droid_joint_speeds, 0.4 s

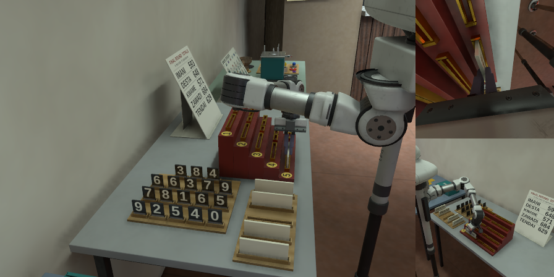R joints 20 97 103 114 79 93 -29, 370 -360 65, 8 33 -94, -97 22 0, 5. Torso joints 632. Base. Camera 627 780 664, 3 -90 -43, -100 -1 -4

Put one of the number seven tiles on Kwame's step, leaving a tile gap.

[0.00, 0.00, 0.00, 0.00, 0.00, 0.00, 0.00, 0.84, 0.000, 0.000, 0.000, 0.000]
